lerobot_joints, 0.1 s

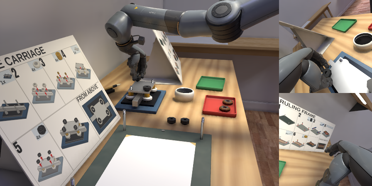R joints 38 53 -32 133 40 -98 62, 529 -145 293, 0 0 -100, 100 0 0, 96, tips 17 -13 122, 29 106 123, 6 107 125, -18 107 121. L joints 42 43 -16 55 82 -86 -77, 631 363 86, -1 1 -100, -25 97 2, 27, tips 17 -25 123, 26 -69 125, 6 -68 125, -13 -42 57. Torso joints 702. Camera -94 1139 395, 64 -69 -34, -74 -68 0
{"right_j1.pos": 38.1, "right_j2.pos": 52.8, "right_j3.pos": -32.4, "right_j4.pos": 132.6, "right_j5.pos": 40.2, "right_j6.pos": -98.1, "right_j7.pos": 61.6, "right_grip.pos": 100, "right_thumb_x.pos": 16.8, "right_thumb_y.pos": -12.7, "right_thumb_z.pos": 121.9, "right_index_x.pos": 29.1, "right_index_y.pos": 106.0, "right_index_z.pos": 123.5, "right_middle_x.pos": 5.6, "right_middle_y.pos": 107.0, "right_middle_z.pos": 124.6, "right_ring_x.pos": -18.0, "right_ring_y.pos": 106.8, "right_ring_z.pos": 121.1, "left_j1.pos": 41.6, "left_j2.pos": 42.7, "left_j3.pos": -16.1, "left_j4.pos": 54.8, "left_j5.pos": 82.0, "left_j6.pos": -85.8, "left_j7.pos": -77.2, "left_grip.pos": 28, "left_thumb_x.pos": 17.2, "left_thumb_y.pos": -25.3, "left_thumb_z.pos": 122.9, "left_index_x.pos": 25.5, "left_index_y.pos": -69.1, "left_index_z.pos": 125.2, "left_middle_x.pos": 5.6, "left_middle_y.pos": -67.8, "left_middle_z.pos": 125.0, "left_ring_x.pos": -13.5, "left_ring_y.pos": -41.8, "left_ring_z.pos": 56.7, "t1.pos": 701.8}

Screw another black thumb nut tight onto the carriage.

{"right_j1.pos": 38.4, "right_j2.pos": 52.8, "right_j3.pos": -32.5, "right_j4.pos": 132.9, "right_j5.pos": 40.2, "right_j6.pos": -98.5, "right_j7.pos": 61.9, "right_grip.pos": 100, "right_thumb_x.pos": 16.8, "right_thumb_y.pos": -12.7, "right_thumb_z.pos": 121.9, "right_index_x.pos": 29.1, "right_index_y.pos": 105.9, "right_index_z.pos": 123.5, "right_middle_x.pos": 5.6, "right_middle_y.pos": 107.0, "right_middle_z.pos": 124.6, "right_ring_x.pos": -18.0, "right_ring_y.pos": 106.8, "right_ring_z.pos": 121.1, "left_j1.pos": 36.9, "left_j2.pos": 44.9, "left_j3.pos": -14.2, "left_j4.pos": 60.9, "left_j5.pos": 83.0, "left_j6.pos": -86.5, "left_j7.pos": -76.2, "left_grip.pos": 30, "left_thumb_x.pos": 17.2, "left_thumb_y.pos": -24.4, "left_thumb_z.pos": 122.9, "left_index_x.pos": 25.4, "left_index_y.pos": -70.6, "left_index_z.pos": 125.1, "left_middle_x.pos": 5.6, "left_middle_y.pos": -69.2, "left_middle_z.pos": 124.8, "left_ring_x.pos": -13.5, "left_ring_y.pos": -41.3, "left_ring_z.pos": 56.6, "t1.pos": 701.8}
